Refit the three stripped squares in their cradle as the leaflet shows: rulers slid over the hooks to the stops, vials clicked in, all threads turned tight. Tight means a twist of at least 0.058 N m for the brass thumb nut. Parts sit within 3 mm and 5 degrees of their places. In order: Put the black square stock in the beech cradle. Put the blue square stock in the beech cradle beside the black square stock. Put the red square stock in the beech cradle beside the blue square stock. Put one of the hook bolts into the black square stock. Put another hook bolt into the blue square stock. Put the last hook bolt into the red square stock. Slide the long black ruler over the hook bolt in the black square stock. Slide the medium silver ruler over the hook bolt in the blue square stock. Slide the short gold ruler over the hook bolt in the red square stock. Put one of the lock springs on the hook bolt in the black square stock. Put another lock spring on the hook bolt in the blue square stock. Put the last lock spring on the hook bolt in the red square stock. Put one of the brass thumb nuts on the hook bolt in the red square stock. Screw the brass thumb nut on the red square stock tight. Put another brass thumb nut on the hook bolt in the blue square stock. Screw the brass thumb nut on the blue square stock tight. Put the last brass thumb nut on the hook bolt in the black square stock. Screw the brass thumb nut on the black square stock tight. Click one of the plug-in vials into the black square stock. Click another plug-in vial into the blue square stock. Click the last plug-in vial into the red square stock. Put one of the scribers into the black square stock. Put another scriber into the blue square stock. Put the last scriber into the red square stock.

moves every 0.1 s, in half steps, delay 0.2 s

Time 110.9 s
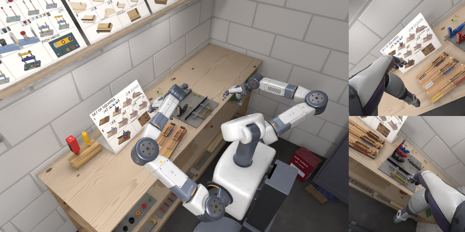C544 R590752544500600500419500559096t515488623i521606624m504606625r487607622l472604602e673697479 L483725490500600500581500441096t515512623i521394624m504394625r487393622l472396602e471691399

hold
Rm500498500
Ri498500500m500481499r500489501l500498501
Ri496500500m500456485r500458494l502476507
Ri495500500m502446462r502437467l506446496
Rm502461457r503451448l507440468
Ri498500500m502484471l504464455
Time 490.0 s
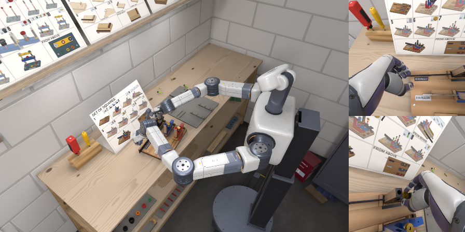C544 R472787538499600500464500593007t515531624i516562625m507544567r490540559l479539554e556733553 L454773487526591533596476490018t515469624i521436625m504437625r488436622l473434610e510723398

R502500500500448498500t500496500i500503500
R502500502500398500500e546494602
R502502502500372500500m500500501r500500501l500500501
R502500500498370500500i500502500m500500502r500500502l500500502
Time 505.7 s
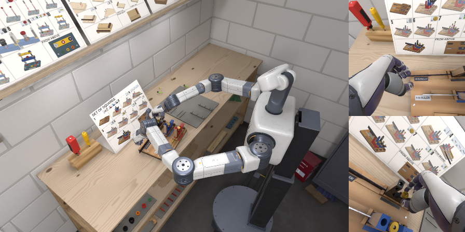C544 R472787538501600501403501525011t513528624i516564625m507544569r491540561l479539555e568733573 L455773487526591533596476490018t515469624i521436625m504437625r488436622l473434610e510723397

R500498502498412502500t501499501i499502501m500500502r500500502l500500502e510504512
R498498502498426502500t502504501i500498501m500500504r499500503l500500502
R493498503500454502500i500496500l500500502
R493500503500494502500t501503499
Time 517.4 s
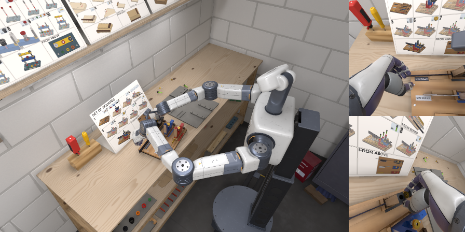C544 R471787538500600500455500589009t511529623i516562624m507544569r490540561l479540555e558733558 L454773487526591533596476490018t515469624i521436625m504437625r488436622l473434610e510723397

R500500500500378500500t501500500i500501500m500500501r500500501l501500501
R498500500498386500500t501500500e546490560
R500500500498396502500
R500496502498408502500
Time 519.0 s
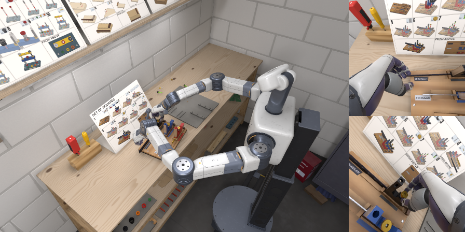C544 R471787539501600499410501543005t512532624i516560625m506544572r490540564l479539558e565734568 L455773487526591533596476490018t515469624i521436625m504437625r488436622l473434610e510723398

R501500496502622500500t504496500i499507500e438498376
R505500495502582500500t503495500i499507500
R507498497504526499500i500504500
R506500501502454498500t501497500
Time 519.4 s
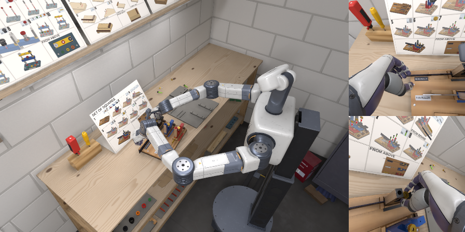C544 R471787538500600499469501595011t516528624i515566625m506544575r490540566l478539560e554734549 L454773487526591533596476490018t515469624i521436625m504437625r488436622l473434610e510723397

R504500503500402500500i500499500e546500602
R503500505500374500500t499500500
R502500500500372500500t498501500
R502500498500378500500e557494584
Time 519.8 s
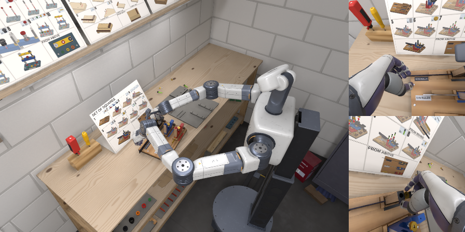C544 R472787538500600500439500579016t517525624i515567625m506544575r490540566l478539560e561734563 L454773487526591533596476490018t515469624i521436625m504437625r488436622l473434610e510722398

R500500498498384502500t499501500e543488563
R500498502498394502500
R498498502498406502500
R498498502498414502500t500501500
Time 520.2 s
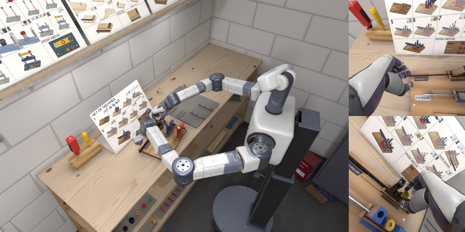C544 R472788538501600501401501511014t515526624i515567625m506544575r490540566l478539560e570733575 L455773487526591533596476490018t515469624i521436625m504437625r488436622l473434610e510723397

R496500501498434502500t500505500i500496500
R493500503498464502500
R493500503500508500500t500504500i500495500
R498500502500548500500t500503499i500497499m500500499r500500499l501500499
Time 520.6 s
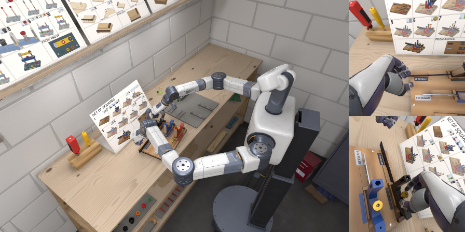C544 R472787538500600500408500461011t515529624i515565625m506544574r490540566l478539560e570735575 L455773487526591533596476490018t515469624i521436625m504437625r488436622l473434610e510723397

R500500500500574500500t500507498i501494498m500500497r500500497l501500497
R500500498500588500500t501508498i501495498m500500497
R498498498502600500500i501494499m500500497r500500497l501500497
R496498497502608500500t502507498m500500497r500500497
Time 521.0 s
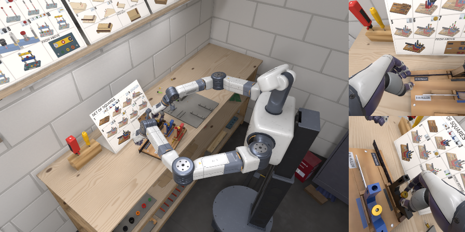C544 R471787539501600500400501492006t514531624i516561624m506544573r490540564l479539558e570733575 L455773487526591533596476490018t515469624i521436625m504437625r488436622l473434610e510723398

R496498497502618500500t503508498i500496499m500500497l501501498
R497498495500628500500t505507499m500500497r500500497l500500498e442502408
R497498493502630500500t507506499m500500497l500500498
R499498494502620500500t505504499i500497499l500500499
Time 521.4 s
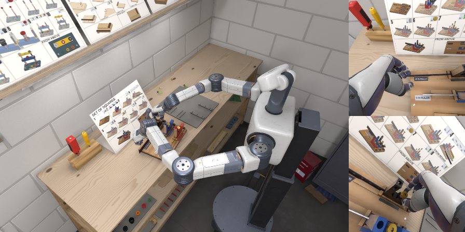C544 R471787539501600499421501561004t511533623i516559624m506544569r490540561l479540555e562734564 L455773487526591533596476490018t515469624i521436625m504437625r488436622l473434610e510723398

R501500492502580500500t502501500i500499500m500500501r500500501l500500501
R504500491502528500500t501498500i500501500m500500502
R503500494502464498500t501496500i500502500e515494539
R502502498500418498500t500496500i500501499
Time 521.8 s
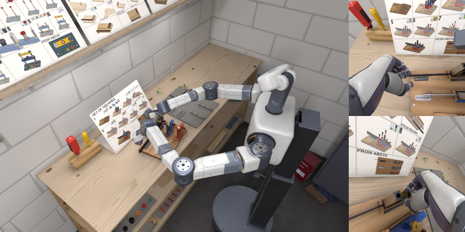C544 R472787538499600500475500597005t510533623i515562625m507544568r490539560l478540554e554734548 L455773487526591533596476490018t515469624i521436625m504437625r488436622l473434610e510723398

R502500502500396498500
R502500502500392500500t501499500i500502500m500500501r500500501l501500501e551496593
R502500500500392500500t503498501i500503501m500500502r500500502l501500502
R500500500498400500500t503498501l501499502
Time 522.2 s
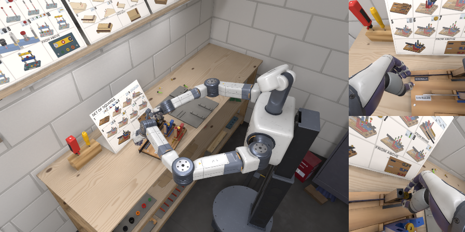C544 R472787538500600500431500572010t510529623i516563624m507544569r490540561l478539555e562734565 L455773487526591533596476490018t515469624i521436625m504437625r488436622l473434610e510723397

R500500500498434502500t503498501i500502501m500500502r500500502l500499502
Rm500500502r500500502l500500502
Ri499501500m500500502r500500502l500500502
R500500500500500500500m499500502
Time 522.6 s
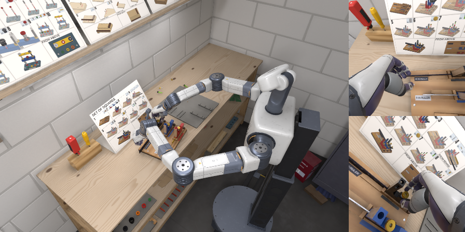C544 R472787538500600500403500525014t514526624i516566626m507544571r490539563l479539557e568734573 L455773487526591533596476490018t515469624i521436625m504437625r488436622l473434610e510723397

R500500500t501503500i500498500m499500502r500501502l500500501
Rt500506500i500495500m500500502
R500498502500498500500t500506500i500494500
Rt500505500i500494500
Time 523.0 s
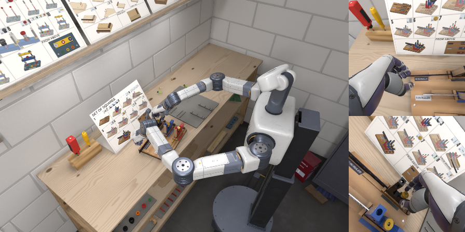C544 R472787538500600500403500525012t515528625i515566626m506544574r490540566l479539559e568734573 L454773487526591533596476490018t515469624i521436625m504437625r488436622l473434610e510723397

Rt501501500i501494500
R500500500t501506498i501494498m500500499r500500499
Rt501515495i502487495m500500497r500500497l500501498
R500500500500510500500t502523492i504481492l501500497
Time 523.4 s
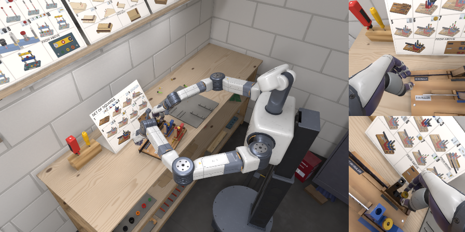C544 R472787538500600500403500524007t515530625i515561626m506544574r490540566l478539559e569734574 L454773487526591533596476490018t515469624i521436625m504437625r488436622l473434610e510723398

R500500500500528500500i504480492m500500497r500500497l501501497e490496488
R500498498500540500500t502522492m500500497r500500497l501501498
R500498498500544500500i501479491m500500497r500500497l501501498
R500500498500544500500t504522492m500500497r500500497l500500498
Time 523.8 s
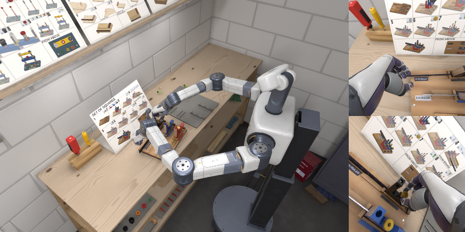C544 R472787538500600500406500535004t514533624i518560626m507544571r490540563l479540556e567733572 L455773487526591533596476490018t515469624i521436625m504437625r488436622l473434610e510723398

R500500500500544500500m500500497r500500497l500500498
R500498500500534500500
R500498502500518498500t508522492i504480492m500500497r500501497l500501498
hold
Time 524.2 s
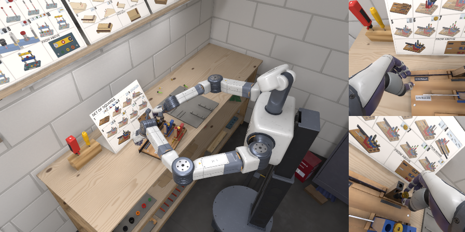C544 R472787538499600500420500560004t512533624i516560625m507544567r490540559l479540553e563734567 L454773487526591533596476490018t515469624i521436625m504437625r488436622l473434610e510723398

Rm500500497l500501498
Rm500501498r499501499
hold
hold
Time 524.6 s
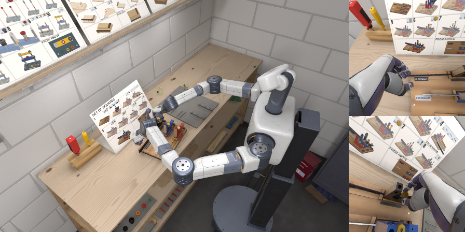C544 R472787538500600500423500564004t513533624i518560626m507544564r491541557l478541551e563734566 L454773487526591533596476490018t515469624i521436625m504437625r488436622l473434610e510723398

R500498498t508522492r500502499
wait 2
R500498498t505516495i500485494
Rt502505499i500496499r500499500
Rt500499500i500501500
Rt501497500i501503500
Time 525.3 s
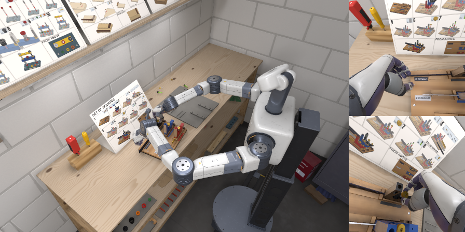C544 R472787538500600500423500563005t513532624i517561626m507545563r490543556l478542551e563734566 L454773487526591533596476490018t515469624i521436625m504437625r488436622l473434610e510723398

Rt501495500i501505500m500500501
Rt502493500i499507500m500499505r500500503l500499501
Rt502495500i498504500m500498507r500499504l500498505
Rt501498500i497502500m500499507r500498507l500499504
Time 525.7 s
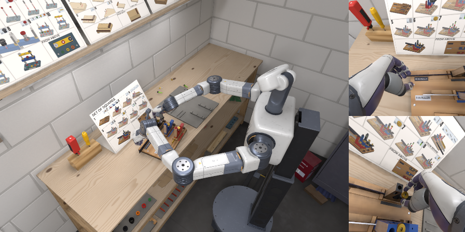C544 R472787538500600500423500564013t514527624i518567626m507545565r490542556l478541551e563734566 L455773487526591533596476490018t515469624i521436625m504437625r488436622l473434610e510723397

R500498500m500500506r500500504l501498504
R500492500r500500504l501499504
R500480500l501500504e496482501
R500466500r500500502
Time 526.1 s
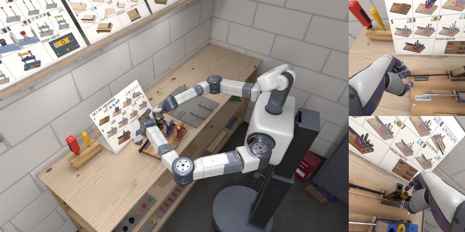C544 R472786538500600500423500564016t515525624i515569626m507543573r490541563l479539557e563734566 L454773487526591533596476490018t515469624i521436625m504437625r488436622l473434610e510723398

R500456500r500500502
R500468500m499500501r500499501
Rr500499501
hold
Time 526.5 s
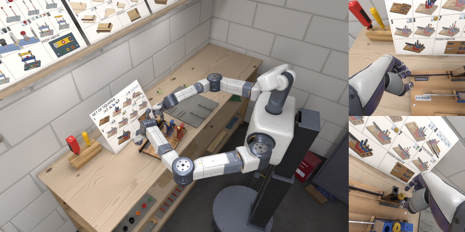C544 R472779538500600500423500564016t515525624i515569626m506544574r490541566l479539559e562730566 L455773487526591533596476490018t515469624i521436625m504437625r488436622l473434610e510723398

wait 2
R502498502500502500500t500501500i500497500
R511492518502510500500t500504499i500495499
R521486541502518500500t501511498i501489497m500500498r500500498l500500499
R532490567502530498500t500504500i500495499m501500500r499500500l500499500
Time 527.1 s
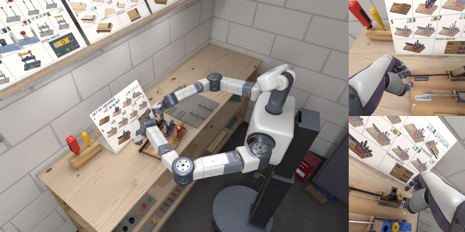C544 R472779538500600500423500564015t515525624i515567626m506543574r490540566l479539559e563729567 L455773487526591533596476490018t515469624i521436625m504437625r488436622l473434610e510723398

R542498587500538498500t501506498i501493498m500500498r500500498l500500498
R547506596501544496500t499496501i499506501m500500501r500500501l500500501e529496538
R548512599503544496500
R547514596503544496500
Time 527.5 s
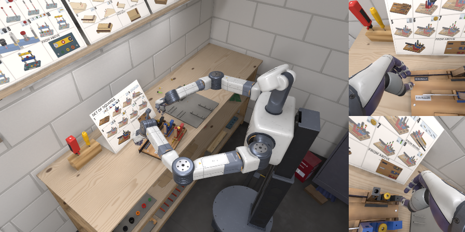C544 R479778552501600501439500579003t516533623i516559624m506543573r490540565l479539558e568729574 L455773487526591533596476490018t515469624i521436625m504437625r488436622l473434610e510723397

R549518597503544496500
R547518596501544496500t500499500
R547520596501544496500e528502526
R547522596501544496500
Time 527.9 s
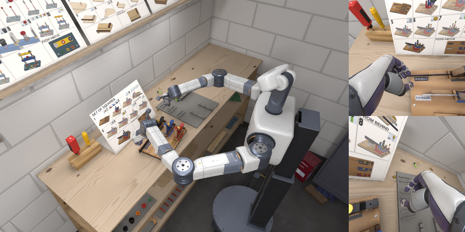C544 R488781571503600501465500593011t515528624i515566625m506543574r490540566l479539560e573731580 L454773487526591533596476490018t515469624i521436625m504437625r488436622l473434610e510723397

R547524594501542496500
R547528594501542496500
R547528594501542496500
R544532592501540496500
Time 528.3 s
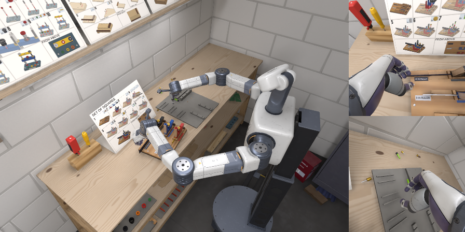C544 R498785589506600500493500600011t515528624i515566625m506543574r490540566l479539560e578732584 L455773487526591533596476490018t515469624i521436625m504437625r488436622l473434610e510723397

R540534581501536496500
R529534561500528498500
R518526536500518498500e500504498
R509516516
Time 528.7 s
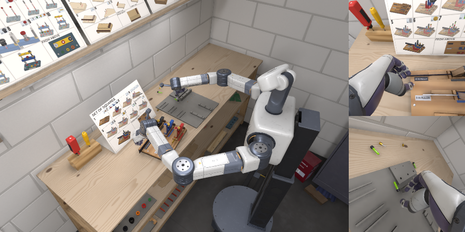C544 R506791606508600498519500598011t515528624i515566625m506543574r490540566l479539560e580735585 L455773487526591533596476490018t515469624i521436625m504437625r488436622l473434610e510723397

R503506505
hold
hold
R496514501500502500500
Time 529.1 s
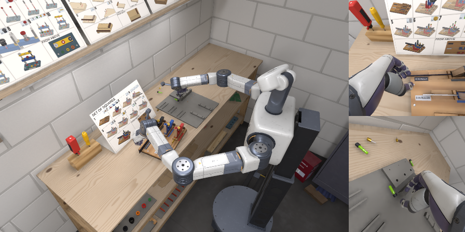C544 R508794609509600498524500597011t515528624i515566625m506543574r490540566l479539560e580735585 L454773487526591533596476490018t515469624i521436625m504437625r488436622l473434610e510723397

R491528504502504500500
R487538506502506502500
R489536506502506502500
R492538500i500501501
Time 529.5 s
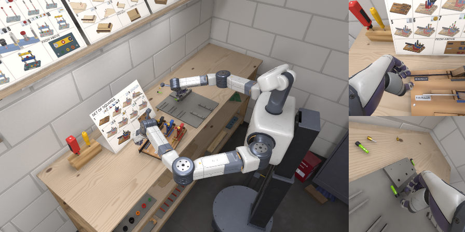C544 R506797610508600499527499596011t515528624i515565624m506543574r490540566l479539560e578737583 L455773487526591533596476490018t515469624i521436625m504437625r488436622l473434610e510723398

R495528503
R498518502
R502514500500500500500
R502508498
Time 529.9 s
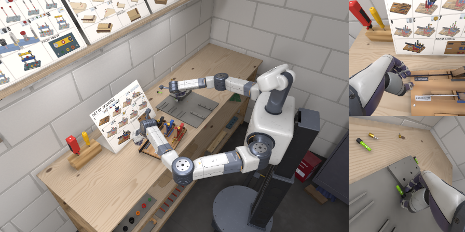C544 R505804611508600498528500596011t515528624i515566625m506543574r490540566l479539560e576739580 L454773487526591533596476490018t515469624i521436625m504437625r488436622l473434610e510723398

hold
hold
Rt500504500i500495500
hold
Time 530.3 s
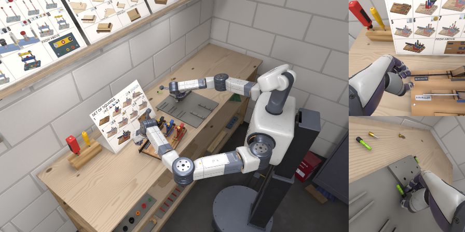C544 R505804610508600499528499596011t515528624i515566625m506543574r490540566l479539560e576740580 L455773487526591533596476490018t515469624i521436625m504437625r488436622l473434610e510723398

Rt500504500i500495500
Rt500504500i501493499
hold
Rt500503500i501493499
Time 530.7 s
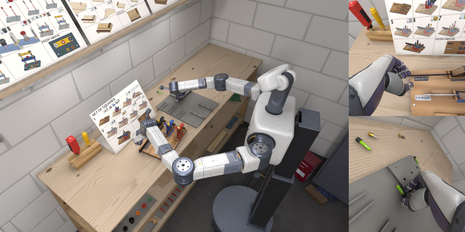C544 R505804611508600499528499596005t515533624i515563626m506543574r490540566l479539560e576740580 L455773487526591533596476490018t515469624i521436625m504437625r488436622l473434610e510723398

Rt500504500i501494500
Rt500501499i500497499
Rt501505498i501493497m500500498r500500498l500500498
Rt501506498i501492497m500500497r500500497l501500497
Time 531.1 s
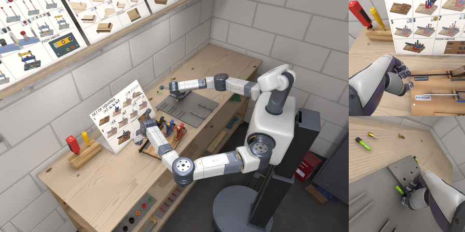C544 R505804611508600499528499596002t515535624i515561626m506543574r490540566l479539560e576740580 L455773487526591533597476490018t515469624i521436625m504437625r488436622l473434610e510723398

Rt501507498m500500497r500500497
Rm500500497r500500497l501500497
Rm500500497r500500497
R498500498m500500497r500500497l500500498
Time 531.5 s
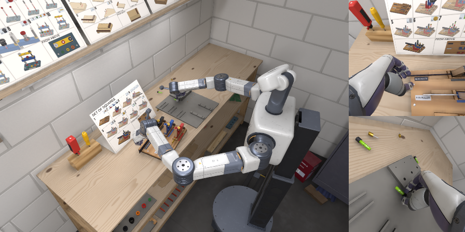C544 R505804611508600499528499596001t515535624i516559625m506544571r490540563l479539556e576740580 L455773487526591533596476490018t515469624i521436625m504437625r488436622l473434610e510723398

R498490498m500500497r500500497l500500498
R500476500
R502464502m500500497r500501498l500501498
R500472500
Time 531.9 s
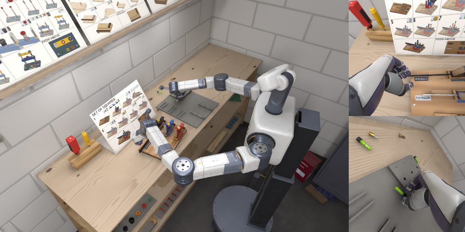C544 R505802610508600498528499596001t515535624i516559625m506544567r490540559l479539554e576739581 L454773487526591533596476490018t515469624i521436625m504437625r488436622l473434610e510723397

hold
Rm500501499r499502499l500501499
hold
R500500500
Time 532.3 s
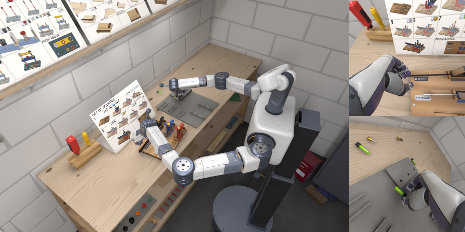C544 R505798610508600498528500596001t515535624i516559625m507544565r490541558l479541552e577737581 L455773487526591533596476490018t515469624i521436625m504437625r488436622l473434610e510723398

R508490501500496500500t502510497i502491497
R520472502500490500500i502490497m500500499r500501499
R542462506500478500500t502511497e562476557
R570464507498464500500m500500499l500501499
